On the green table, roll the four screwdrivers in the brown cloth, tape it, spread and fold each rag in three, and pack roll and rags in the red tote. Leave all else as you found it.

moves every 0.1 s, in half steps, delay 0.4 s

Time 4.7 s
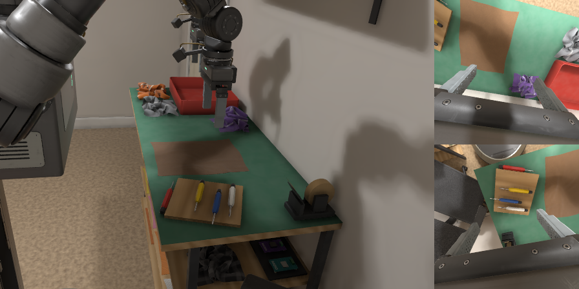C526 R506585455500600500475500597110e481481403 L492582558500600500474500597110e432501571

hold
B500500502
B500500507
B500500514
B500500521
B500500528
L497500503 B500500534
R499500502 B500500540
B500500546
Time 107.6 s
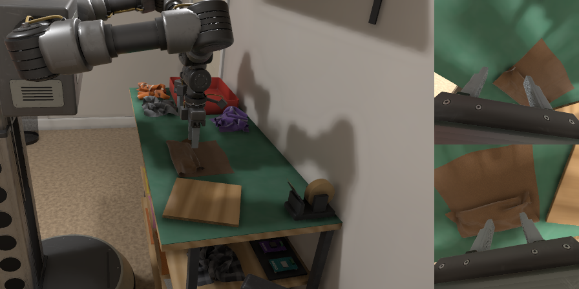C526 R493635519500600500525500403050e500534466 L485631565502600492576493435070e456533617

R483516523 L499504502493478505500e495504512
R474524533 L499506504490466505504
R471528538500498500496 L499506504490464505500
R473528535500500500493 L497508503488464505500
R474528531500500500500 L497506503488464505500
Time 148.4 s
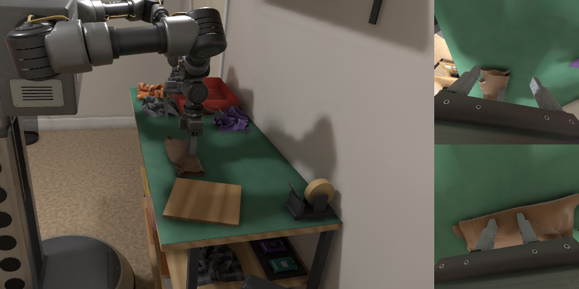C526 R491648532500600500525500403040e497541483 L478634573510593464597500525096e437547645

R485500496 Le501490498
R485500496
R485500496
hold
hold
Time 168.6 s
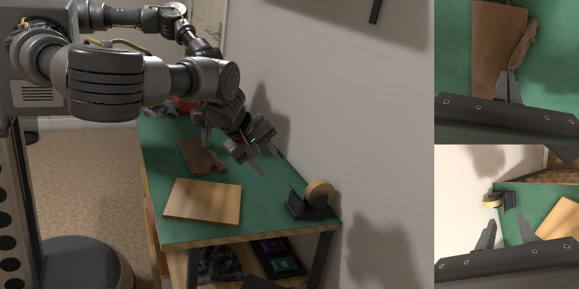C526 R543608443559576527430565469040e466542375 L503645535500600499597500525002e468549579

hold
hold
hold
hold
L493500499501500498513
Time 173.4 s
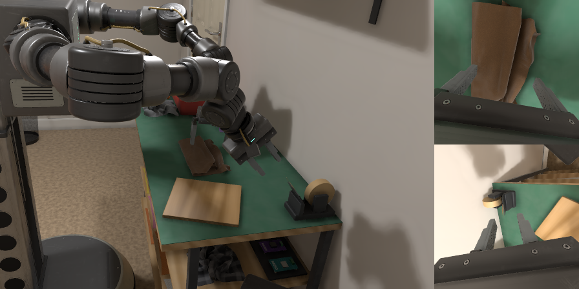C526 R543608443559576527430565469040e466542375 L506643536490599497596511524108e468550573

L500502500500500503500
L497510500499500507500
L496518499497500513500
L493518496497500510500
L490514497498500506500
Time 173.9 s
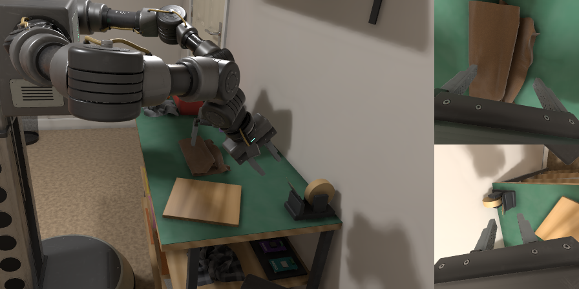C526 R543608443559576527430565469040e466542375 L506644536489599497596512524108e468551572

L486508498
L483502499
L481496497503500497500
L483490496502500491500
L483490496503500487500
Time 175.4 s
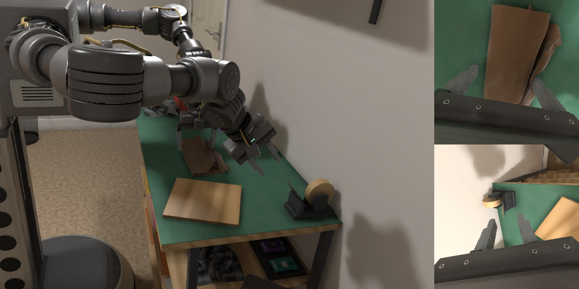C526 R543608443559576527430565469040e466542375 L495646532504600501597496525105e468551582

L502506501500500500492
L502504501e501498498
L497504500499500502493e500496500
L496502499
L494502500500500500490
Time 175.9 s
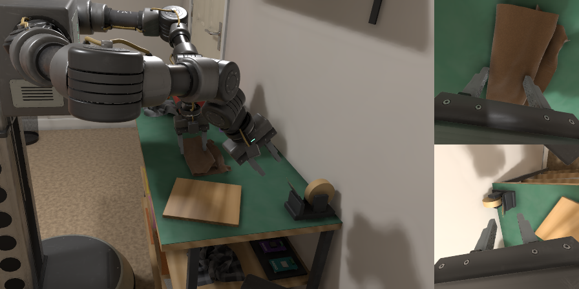C526 R543608443559576527430565469040e466542375 L493649532511599503596488525067e468553581

L493502499501500498490
L493502499501500498504
hold
hold
hold
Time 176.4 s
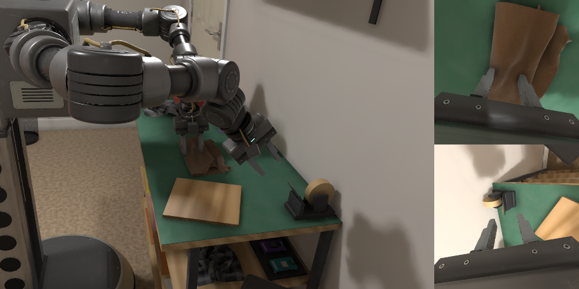C526 R543608443559576527430565469040e466543375 L492649532511599502596489525043e468552581

hold
hold
L500490500499500502506
L500480500498500506526
L510472503498500506500
L523472507498500506524
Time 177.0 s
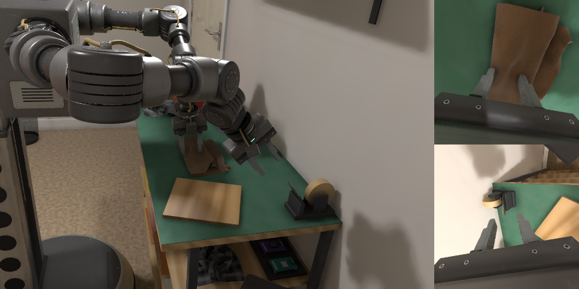C526 R543608443559576527430565469040e466543375 L492650532512599503596488525046e468552581

L532476509498500512500
L539484509496500517520
L542492509496500520500
L541500511496500517505
L532512509496500517500
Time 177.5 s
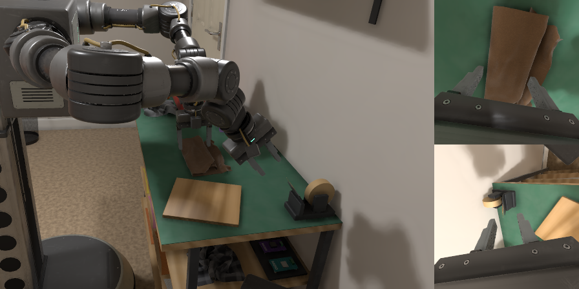C526 R543608443559576527430565469040e466543375 L495644533507600501597493525090e467549582

L525520508494500519500
L512526502496500517500
L500526500497500513500
L487520497497500510500
L478510495
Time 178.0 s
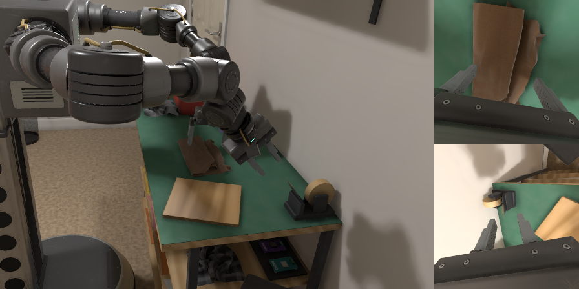C526 R543608443559576527430565469040e466543375 L504644535489599497596511525109e468550575

L474502496501500498500
L473500495502500494500
L474498494503500490500
L472500492503500487500
L474506494504500483500
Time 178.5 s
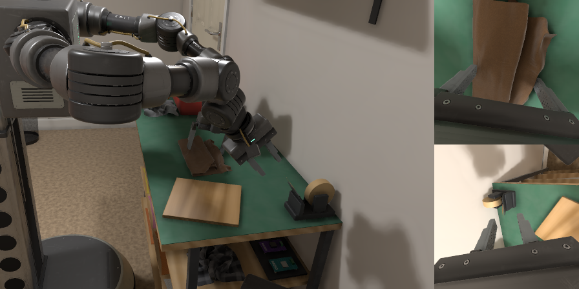C526 R543608443559576527430565469040e466543375 L503649535479598494595521524109e468557568

L480512496504500483496
L486514498504500483500e501496514
L491512498503500484500e504498508
L496508499502500491496
R500500500 L498506499
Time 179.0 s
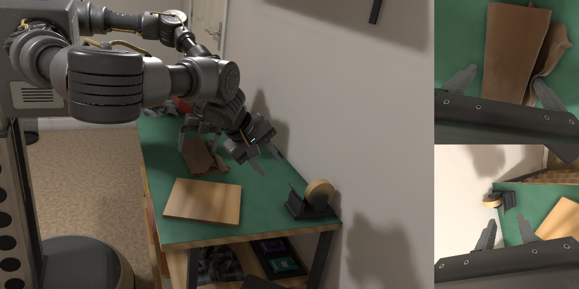C526 R543608443559576527430565469040e466543375 L496649533490599498596511524109e468555578

L500502500500500500496
hold
L499500502500500500496
L500500500
L500500500500500500496
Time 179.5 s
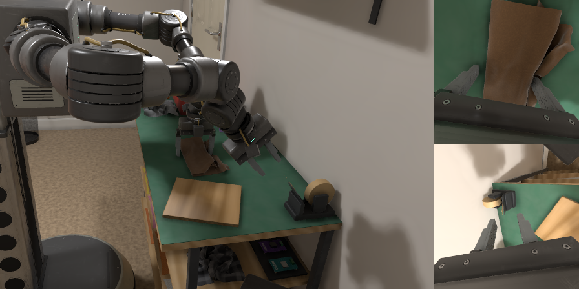C526 R543608443559576527430565469040e466542375 L494652532500600500597500525101e468555580

L500500500
L500500500500500500496
hold
L500500500500500500496
hold
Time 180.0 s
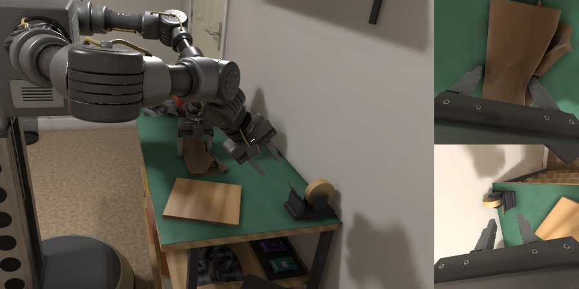C526 R543608443559576527430565469040e466542375 L494652532501600500597499525090e468555580

L499500502500500500496
hold
hold
L500500500500500500496
hold
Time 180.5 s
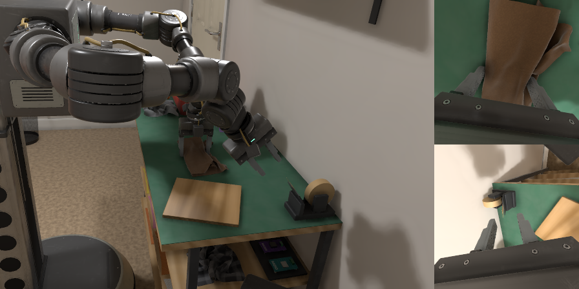C526 R543608443559576527430565469040e466542375 L494652532501600500597499525082e468555580

L500500500500500500497
hold
hold
hold
hold
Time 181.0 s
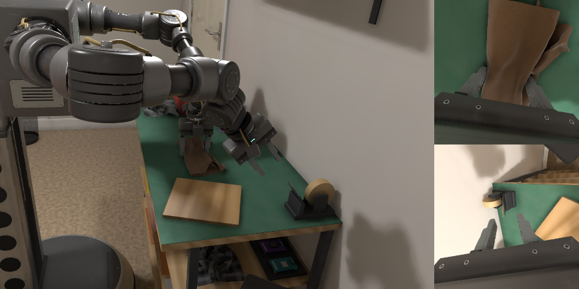C526 R543608443559576527430565469040e466542375 L494652532501600500597499525071e468556580

hold
L500496500500500500515
L502492501499500502525
L503484503499500504500
L506476502499500504500
L512472502499500504494
L519472506499500504474
L530476507499500504500
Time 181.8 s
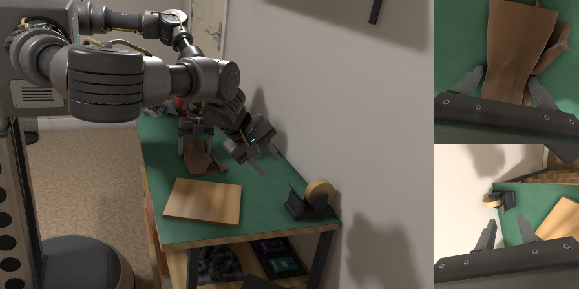C526 R543608443559576527430565469040e466542375 L494651533500600500597500525095e468555581

L541484511498500506464
L545494512498500509500
L545500512498500512468
L541504511497500513500
L535504508497500513500
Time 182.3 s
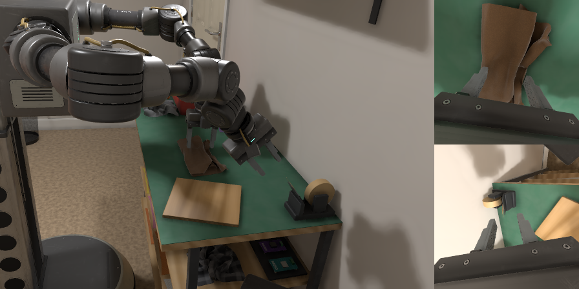C526 R543608443559576527430565469040e466542375 L500644534495600499597505525063e468551579

L520502504
hold
hold
hold
hold
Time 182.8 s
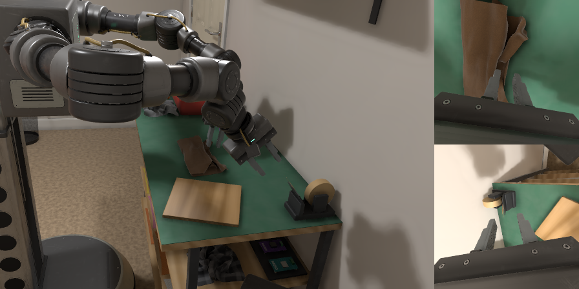C526 R543608443559576527430565469040e466542375 L510645536484599496596516524024e467554566

L498514499502500491500
L495526496506500481500
L494528498506500474500
L496522499505500473500
L497518497503500481500
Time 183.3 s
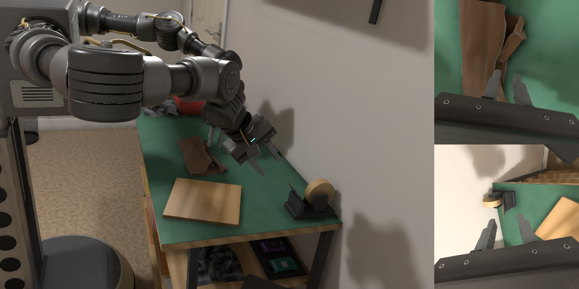C526 R543608443559576527430565469040e466542375 L510645537485599496596515524024e467555563

L497514497502500491500
L498510499
L502508501
L506504502
L509502505
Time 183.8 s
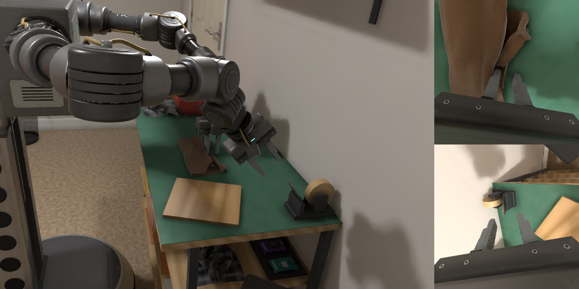C526 R543608443559576527430565469040e466542375 L509651536504600501597496524024e468556575

L513502503
L517502504
L517502504
L519502506
L519502506
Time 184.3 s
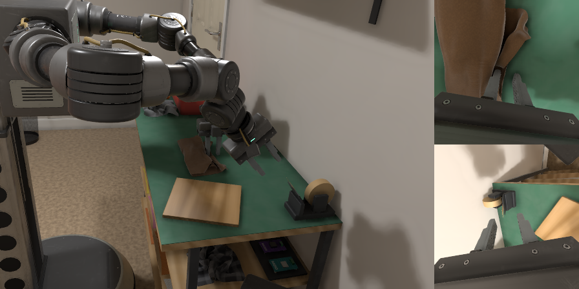C526 R542608443559576527430565469040e466542375 L510652536505600501597495524024e468557575

L519504506
L519504506
L519504506
L519504506
L520504507
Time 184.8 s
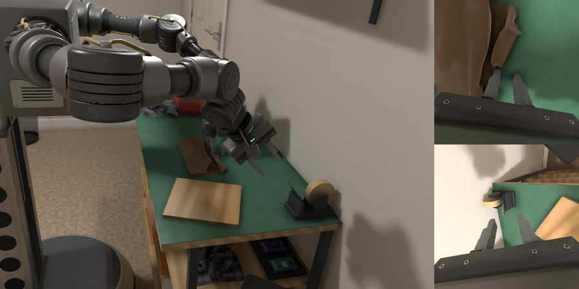C526 R542608443559576527430565469040e466542375 L515652537504600501597495525024e468558571

L519504506
L517504504
L513504503
hold
hold
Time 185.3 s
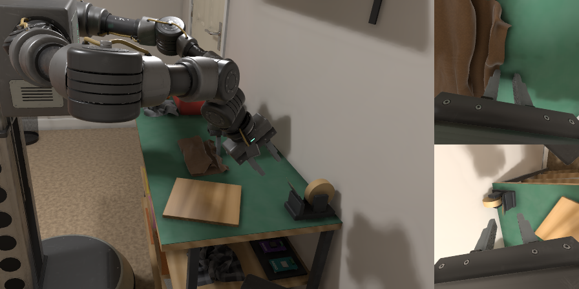C526 R542608443559576527430565469040e466542375 L520653538504600501597496524025e467560567

hold
L500492500
L496482499499500502503
L487474497498500506500
L474472494498500509508
L462480492498500512500
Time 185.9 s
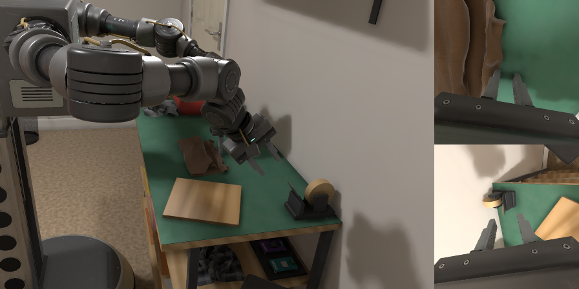C526 R542608443559576527430565469040e466542375 L521652539504600501597496524024e467561564

L458492491496500515500
L464508490497500513500
L474518494498500509500
L483522496
L491520498500500503503
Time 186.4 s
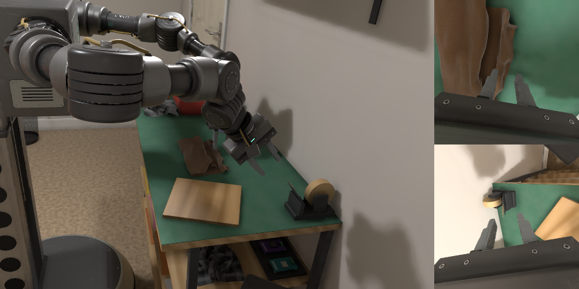C526 R543608443559576527430565469040e466542375 L515647537497600499597503524032e467556567

L496516499499500504500
L497512500498500506510
L502506501
L506504502500500500507
L509504502500500497500
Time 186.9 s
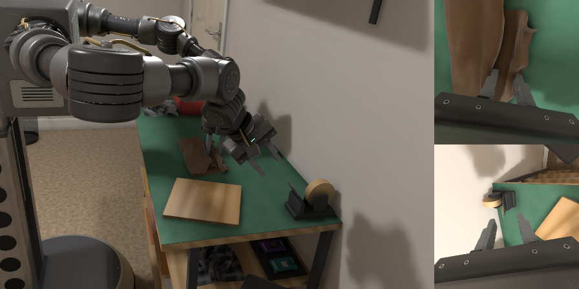C526 R543608443559576527430565469040e466542375 L510651536491600498597509524035e467559568

L512506505501500496507
L512504505501500496500
L510504503503500497508
L510504503
L510504503500500497507
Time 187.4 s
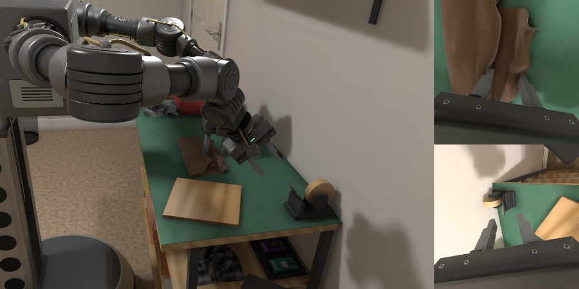C526 R542608443559576527430565469040e466542375 L510652536490599497596511524048e467560566

L509504505
L509502505500500497508
L509502505
L510502503501500498508
L509502502
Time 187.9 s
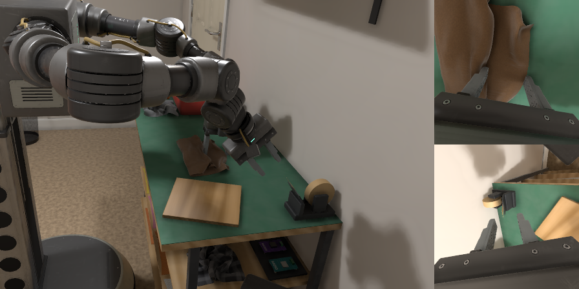C526 R542608443559576527430565469040e466542375 L513652536493600498597507524069e467561565

L509502502500500500507
L509502502
L509502502500500500500
hold
hold
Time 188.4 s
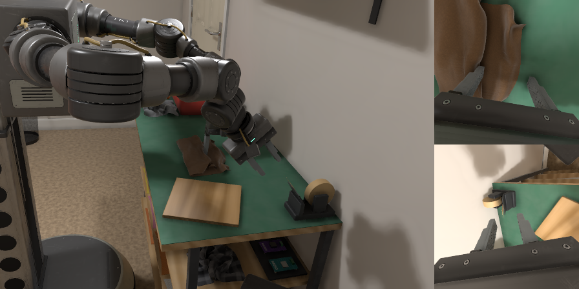C526 R542608443559576527430565469040e466542375 L515652537494600499597506524089e467561564

hold
L497498500501500496492e502484523
L494492500502500491471
L488488498
L483490496498500499461
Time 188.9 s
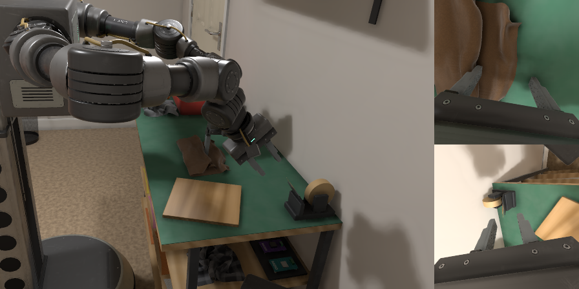C526 R543608443559576527430565469040e466542375 L517652538495600499597505525091e467562562

L481494494499500504500
L481498494498500509477
L481504494498500512500
L484506497497500513500
L490508499497500510500
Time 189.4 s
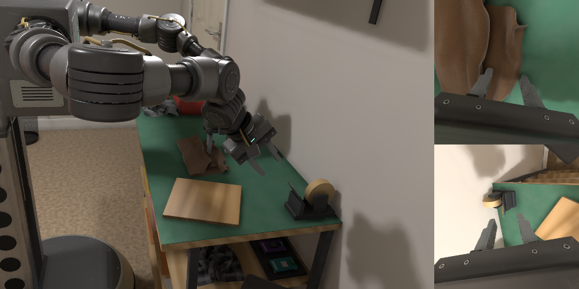C526 R543608443559576527430565469040e466542375 L514650537499600499597502525045e467558569

L494510500498500506500
L497508500
L497504500499500502506
L496506499
L494506498500500500510
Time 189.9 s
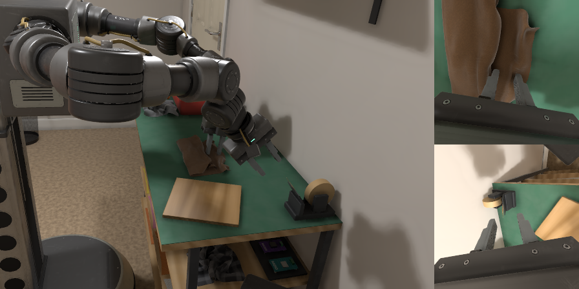C526 R543608443559576527430565469040e466542375 L510652536489599497596511525029e467559566

L491506498501500498500
L496506499501500496506
L493506499
L496506499501500498506
L493506499
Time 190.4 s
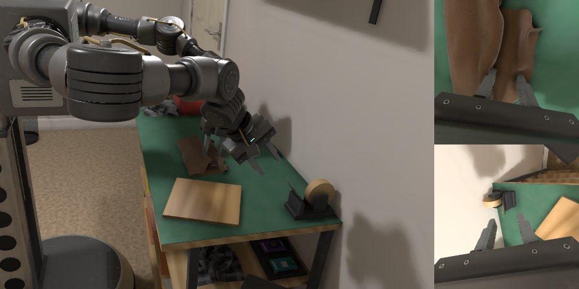C526 R542608443559576527430565469040e466542375 L509652536489599497596511525040e467560566

L494506500500500497505
L493506499
L494506500
hold
hold
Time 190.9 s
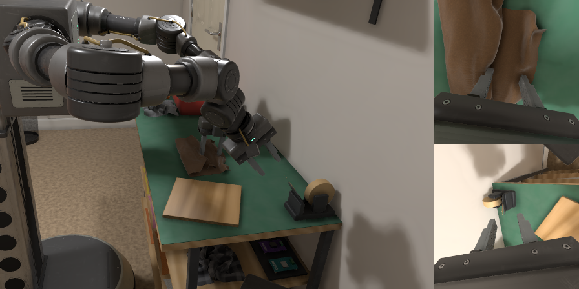C526 R542608443559576527430565469040e466542375 L508652535492600498597508525054e467559570

R510508513500506500497
R519514527500512500496
R527518533500514500500
R525520532500514500497
R522520527500512500500
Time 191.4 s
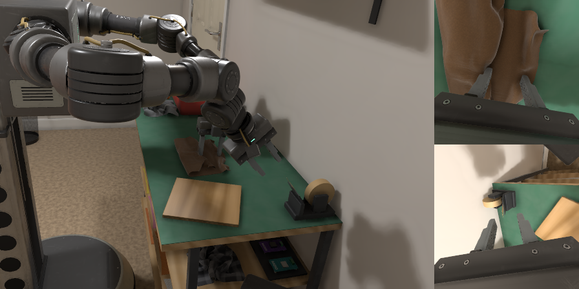C526 R543608443559576527430565469040e466542375 L507652535494600498597506525055e468559572

R520520522500510500500
R519520518500506500500
R517520514500504500496
R517520511
R515518510
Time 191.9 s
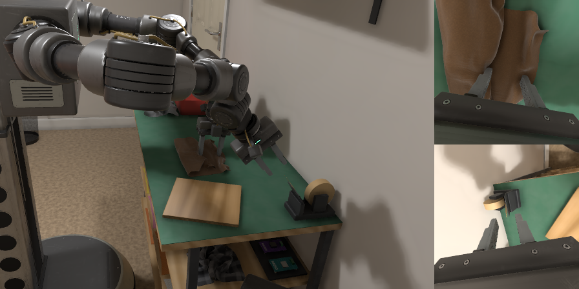C526 R548613450561576520427565477033e476541384 L507652535494600498597507525055e468559572

R508512506
R502504501
hold
hold
R506506502500500500497
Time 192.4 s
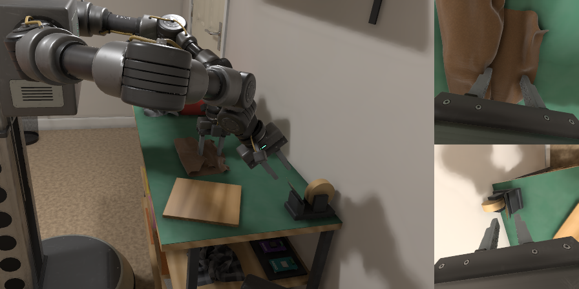C526 R553619454562576518426565479029e481543390 L507652535494600498597507525055e468559572

R512512505500500500493
R513516506
R513514506499498502497e511498515
R512514505
R510510506500500500496
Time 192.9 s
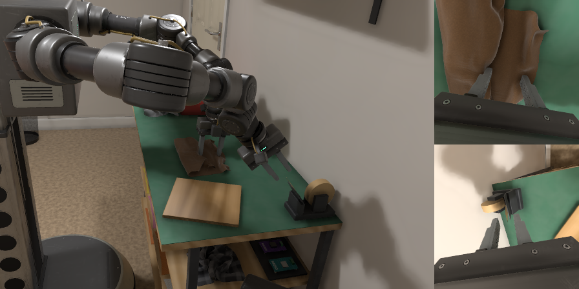C526 R554620454562576518426565479023e482544391 L507652535494600498597507525055e468559572

R509512502
R509510502
R506506502
hold
hold
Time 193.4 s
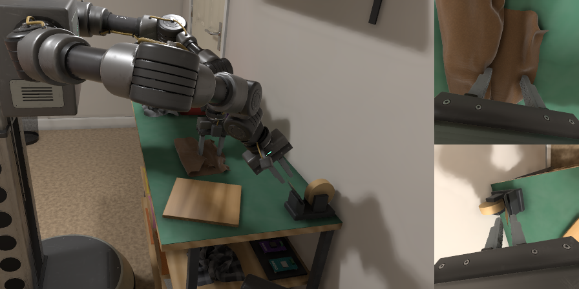C526 R557623455561577518426564479015e484544394 L507652535494600498597507525055e468559572

R500500500500500500484
hold
hold
hold
hold
